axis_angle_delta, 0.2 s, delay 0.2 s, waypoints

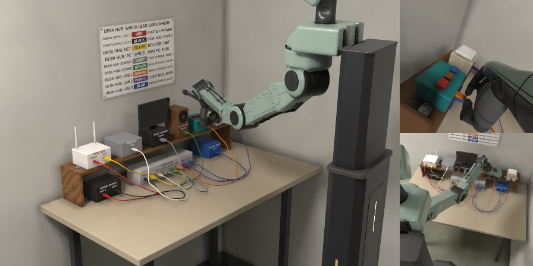R 772 -419 961, 23 -3 -97, -4 -100 2, 1, tips 19 43 128, 24 72 131, 8 54 76, -14 52 67. Base. Camera -679 1601 1760, 56 -76 -32, -80 -59 0

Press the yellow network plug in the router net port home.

position: -2.2 0.0 2.2; rotation: 0.45 -0.86 -0.25 0.5; gripper: 0.5; thumb: 0.2 -0.5 0.0; index: 0.0 0.3 -0.1; middle: 0.0 -0.2 0.9; ring: 0.0 -0.3 0.8
base: 0.0 0.0 -0.1
